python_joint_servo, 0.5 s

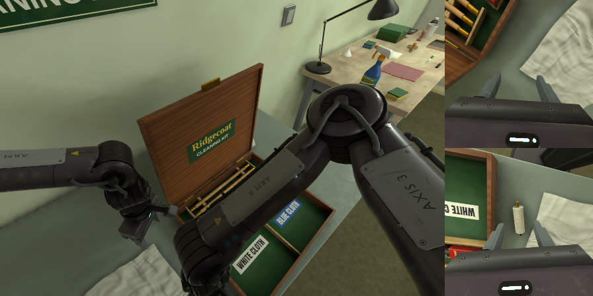R joints 96 -6 -122 117 -58 -9 152, 238 29 63, -1 0 -100, -84 54 0, 55. L joints 96 51 -117 120 -69 -8 -128, 379 203 101, 0 0 -100, -97 24 0, 68. Torso joints 828. Base. Head 0 46. Camera 136 3 690, 70 0 -72, 0 -100 0
right.servo_j([1.671, -0.103, -2.124, 2.046, -1.018, -0.151, 2.646])
right.gripper.move(0.055)
left.servo_j([1.673, 0.891, -2.035, 2.093, -1.202, -0.135, -2.225])
left.gripper.move(0.068)
torso.move(0.828)
base.move(0.000, 0.000, 0.000)
head.move(0.001, 0.799)

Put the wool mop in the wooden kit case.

right.servo_j([1.528, -0.105, -2.174, 1.932, -1.015, -0.243, 2.550])
left.servo_j([1.674, 0.892, -2.035, 2.097, -1.203, -0.136, -2.224])
head.move(-0.001, 0.798)
